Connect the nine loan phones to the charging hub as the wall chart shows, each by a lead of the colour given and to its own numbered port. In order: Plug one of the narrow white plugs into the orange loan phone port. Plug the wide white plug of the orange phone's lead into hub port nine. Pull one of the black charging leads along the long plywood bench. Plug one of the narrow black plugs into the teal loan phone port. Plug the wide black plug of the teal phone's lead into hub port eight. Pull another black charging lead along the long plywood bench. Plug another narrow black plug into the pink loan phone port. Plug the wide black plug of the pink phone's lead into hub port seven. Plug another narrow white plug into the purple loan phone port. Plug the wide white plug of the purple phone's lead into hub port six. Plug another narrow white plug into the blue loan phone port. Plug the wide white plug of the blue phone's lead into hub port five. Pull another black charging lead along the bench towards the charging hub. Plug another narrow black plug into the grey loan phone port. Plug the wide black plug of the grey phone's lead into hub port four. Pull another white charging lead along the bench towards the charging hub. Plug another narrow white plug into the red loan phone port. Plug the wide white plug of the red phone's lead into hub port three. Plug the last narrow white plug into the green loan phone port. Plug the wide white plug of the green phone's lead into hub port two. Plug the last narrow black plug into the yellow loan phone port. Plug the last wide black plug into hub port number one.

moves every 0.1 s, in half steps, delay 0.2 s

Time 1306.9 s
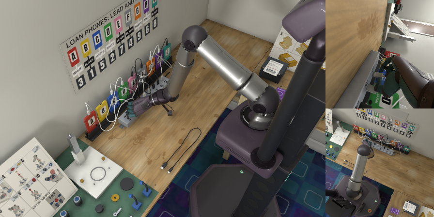C550 R462781485428549549443499418010t516530605i518565608m507545563r490543557l478542551e535669473

R494486501498550500500t501498501i500499500m499500506r500499505l501498504
R498490500498558500500t500501500m500500505r500499505l501499503
R502494500498560500500t500502500r500500502l500500502
R502496500498556500500t500503499m500500502r500500502l500500502
R504498499498542500500
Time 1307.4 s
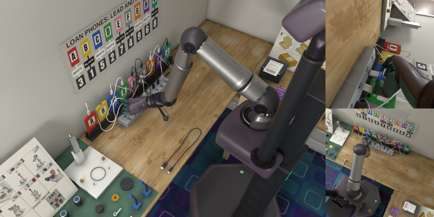C550 R461778486444549566423497437015t517525607i517567608m506544573r490540565l479539558e533666467

hold
hold
hold
hold
hold
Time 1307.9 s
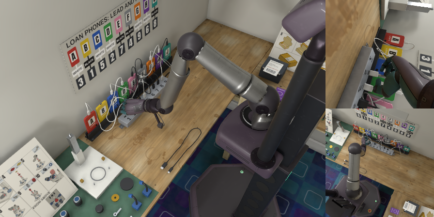C550 R461778487460550577410496456012t518527606i517567608m506544574r490540566l479539560e530665458

R506498499499500504500t500504500i501494500
R508496498497500507500
R508496498497500507500
R506496499497500507500t500502500i501494499
R507498503497500507500t500502500
R509500506497500507500t500502500i500496500
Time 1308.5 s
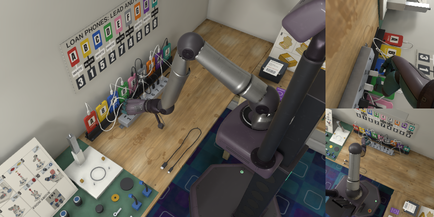C550 R462778486459550576411493456006t518531606i518561608m506544574r490540566l479539560e530666458

R510504508t500503500
R507506505t500504500
R507510503t500504500
R507512503t500500499i500497499
R504516501t501505496i502492496m500500498r500500498l500500498
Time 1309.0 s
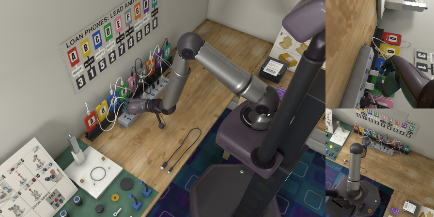C550 R463778487457549575411489456000t518535607i518557608m506544574r490540566l479539560e530667460

R502520500t502511493i503486492m500500497r500500497
R504522499t502513493i503485491m500500497l501500497
R506524499m500500497r500500497
R506518499t502511494i502491497m500500497r500500497l501501497
Rt502510494i501493498m500500497r500500497
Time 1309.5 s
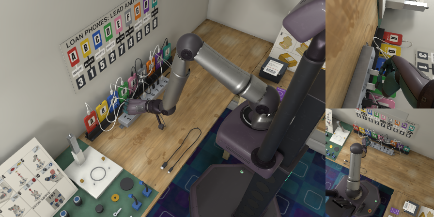C550 R462779488457549576411489456000t517536606i520553605m506543571r490540563l479539557e529668461

R508510498t502509495i501494499m500500497r500500497l500500498
R508504498t502508496i501495500m500500497r500500497l500500498
R506502499t501506497i500496501m500500497l500500498
Rt501505497i500497501m500500497r500501498l500501498
R506504499500500500500t501504498i499498502m500501498
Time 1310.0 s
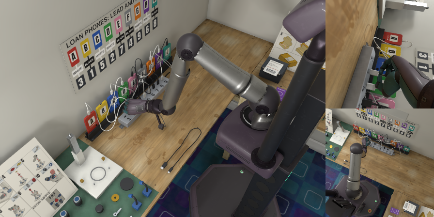C550 R463779487457550575411489456000t517537607i520551605m506544566r490540559l479540553e529668461

Rt501503498i500499502r499502500
Ri500500501m500500502l500500501
Rt501503498i500500501m500500503r500500502l500500502
Rm500499504r500499503l500499503
R504504501t501502499i500501502m500500502r500500502l500500502
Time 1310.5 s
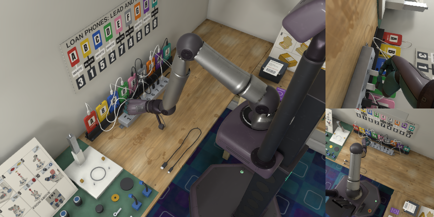C550 R463779487457550575411489456000t516536607i519552606m506544565r490542558l478541552e529668460

R504502501t501498499i499505502m500501503r500500502l500500502
Rt501495499i498510501m500501504r500500502l500500503
Rt501494501i498511501l500500503
R504498501t500495501i498509501r500500502
Rt500498500i499505500m500500502r500500502l501500502
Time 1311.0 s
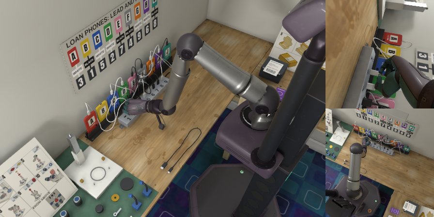C550 R463780487457550575411490456003t517533606i518559607m506545570r490541562l478540557e529668460

R504492499i500501500r500500502
Ri500499500r500500502
Rm500499501l500499501
Rr500499501
Rm500499501r500499501
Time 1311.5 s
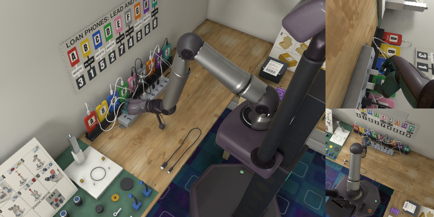C550 R463779487457550575411490456009t518530606i518564608m506544573r490541565l478539560e529667460

hold
R504498497t500498500i500501500
R511490484
R522478465
R536466442496504499500
R548458423491510496500
R560456407482520491500
R567456395473528487500
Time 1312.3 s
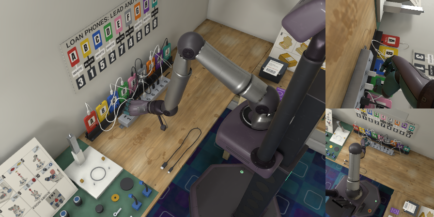C550 R466776483457550575411489456011t518528606i518565608m507543574r490540566l478539560e530664458

R572460388466536484500
R576464386460540483500
R577472383456546484500
R579480383451548487500e553446455
R579490381449552491500e543460467
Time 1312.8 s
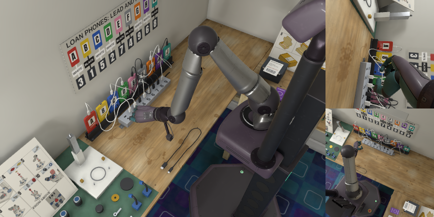C550 R479769462476566571403491476011t518528606i518565608m507543574r490540566l478539560e539650445

R579498383446552494500e534470477
R578506385445554498500
R578516387443556503500
R577526390444558507500
R575538392445558511500
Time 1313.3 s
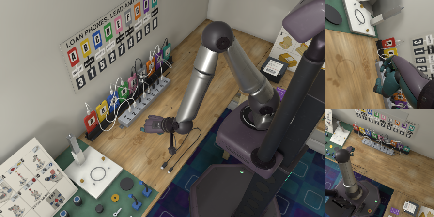C550 R495768438501588547401494513011t518528606i518565608m507543574r490540566l478539560e548641438

R571548401450554516500
R563556413456550517500
R548562434468538514500
R536562452478524510500
R521546473
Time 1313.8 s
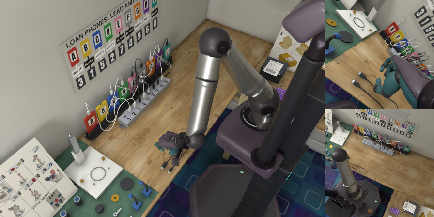C550 R510776415504599510414498551011t518528606i518565608m507543574r490540566l478539560e544645433

R512526488494506503500
R506508497
hold
hold
hold
